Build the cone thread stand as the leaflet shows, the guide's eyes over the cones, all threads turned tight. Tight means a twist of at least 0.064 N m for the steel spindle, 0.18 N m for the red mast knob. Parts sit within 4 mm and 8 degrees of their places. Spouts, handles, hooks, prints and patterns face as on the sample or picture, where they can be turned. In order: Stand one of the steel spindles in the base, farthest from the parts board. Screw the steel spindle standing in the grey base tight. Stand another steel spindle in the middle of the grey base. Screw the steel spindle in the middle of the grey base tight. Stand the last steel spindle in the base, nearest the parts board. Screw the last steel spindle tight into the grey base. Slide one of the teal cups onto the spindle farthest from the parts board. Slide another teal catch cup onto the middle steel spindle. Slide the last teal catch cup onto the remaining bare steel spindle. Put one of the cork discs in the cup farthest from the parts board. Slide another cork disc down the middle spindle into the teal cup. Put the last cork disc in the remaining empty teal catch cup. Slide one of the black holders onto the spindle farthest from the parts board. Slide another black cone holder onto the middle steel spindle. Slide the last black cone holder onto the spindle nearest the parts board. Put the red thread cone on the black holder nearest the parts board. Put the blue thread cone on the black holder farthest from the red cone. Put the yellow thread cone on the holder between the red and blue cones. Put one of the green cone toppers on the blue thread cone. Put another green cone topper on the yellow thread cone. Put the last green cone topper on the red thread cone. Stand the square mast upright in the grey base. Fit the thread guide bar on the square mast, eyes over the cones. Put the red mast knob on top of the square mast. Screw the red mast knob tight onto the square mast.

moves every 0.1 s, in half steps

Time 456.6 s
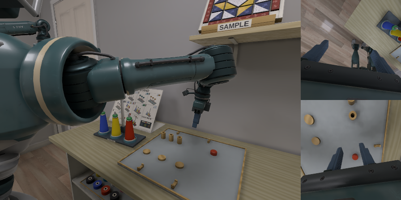C513 R556573414489599506548500588043e539500341 L353501462500600500598500480110e313466403

R575568462493500486500
R571564464495500488500
R562558469494498489500e501530508
R549548477495498490500e499528510
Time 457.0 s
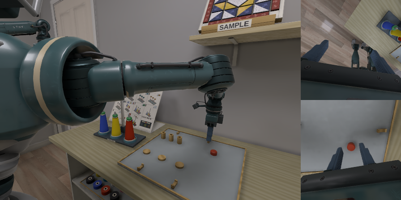C513 R571587407498600501547500588043e539506343 L353501462500600500598500480110e313466403

R537534482497500495500
R522518490
R508508497500500497500
hold
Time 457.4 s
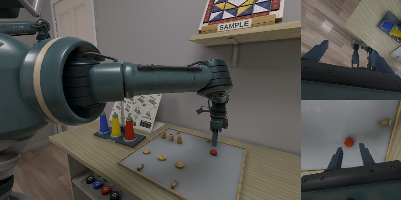C513 R575590405500600500546499589043e538508344 L353501462500600500598500480110e313466403

hold
hold
R498512496499502502500
R498524490
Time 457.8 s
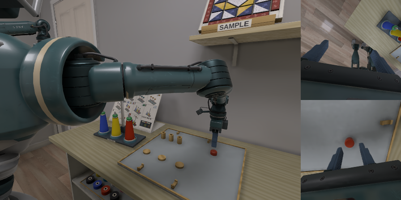C513 R574592404500600500547500588043e538509344 L353501462500600500598500480110e313466403

R499538492
R498546496
R498542499
R500532500
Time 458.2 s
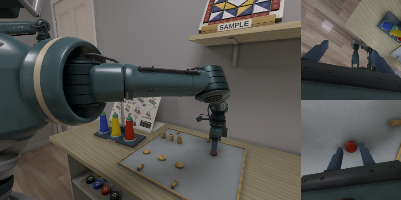C513 R574601403500600500547500588043e538512346 L353501462500600500598500480110e313466403

R500518500
R500510500
hold
hold
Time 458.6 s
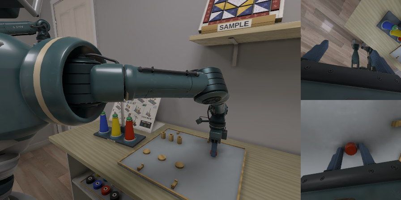C513 R574603403500600500547500588043e537513347 L353501462500600500598500480110e313466403

R500500500499500502460
R500500500499500502460
R500500500500500500462
hold
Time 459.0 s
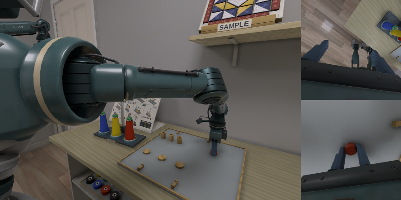C513 R574603403499600500547501588030e537514348 L353501462500600500598500480110e313466403

hold
hold
R500488500
R499474502
R490458505
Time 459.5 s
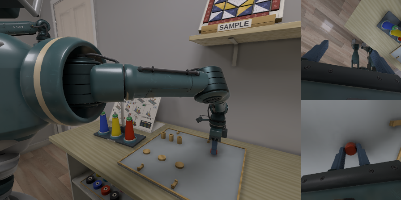C513 R574600403499600500547501588029e538512346 L353501462500600500598500480110e313466403

R480446511
R463434518
R452426525
R442422529
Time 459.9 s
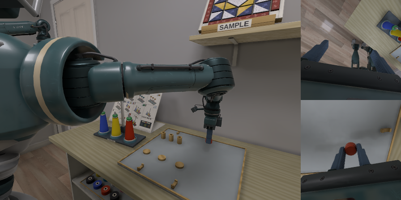C513 R567587407500600500547500588029e539507342 L353501462500600500598500480110e313466403

R437420533
R432422536e498470506
R429426536e495468514
R429428536
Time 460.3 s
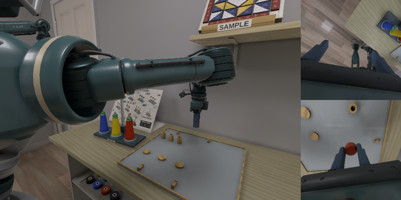C513 R553570415500600500547500588029e538500342 L353500462500600500598500480110e313466403

R429430536500502500500
R426428539
R426430539
R425434541
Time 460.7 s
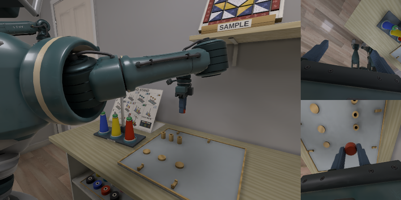C513 R537554423500600500548500588029e536495348 L353501462500600500598500480110e313466403

R422436541499500502500
R423436539e473462546
R422436541e469460547
R419440541500502500500e466464548
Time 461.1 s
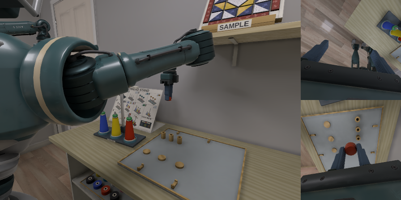C513 R520540432500600499549501587029e531487357 L353501462500600500598500480110e313466403

R419442541e462466549
R421444542
R417446544
R414450544
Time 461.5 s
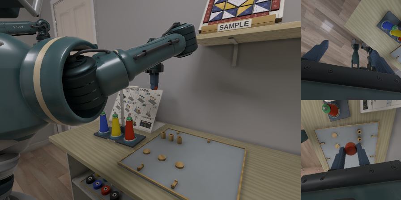C513 R503528441500600500549500587029e521480369 L353501462500600500598500480110e313466403

R414454544
R412458546
R410464549500502500500
R407476549
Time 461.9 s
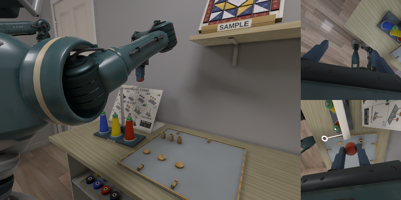C513 R483519451500600499550501587029e507476381 L353501462500600500598500480110e313466403

R408486547e418490551
R418500542502500501500e425496543
R430512537502502501500
R449520528
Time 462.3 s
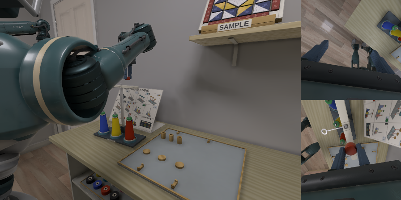C513 R466518461500600500551500586029e491475391 L353501462500600500598500480110e313466403

R467520519
R485512508
hold
hold
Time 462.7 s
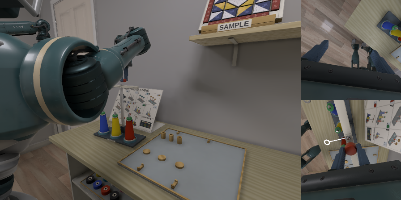C513 R461521463500600500551500586029e487477393 L353501462500600500598500480110e313466403

hold
R490502505
R482502508
R479504508498500499500
